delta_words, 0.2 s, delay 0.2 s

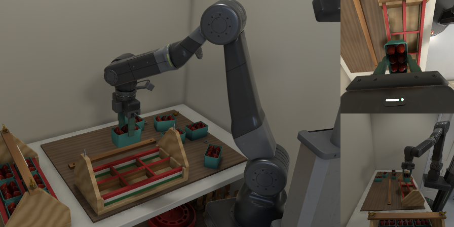R -118 620 1096, 1 100 0, 57 0 -82, 54. Base. Camera 834, 2 45 89, 100 -5 0

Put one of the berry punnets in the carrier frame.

R left 69 down 47 near 51 tipaway 0 close 5 B500500500
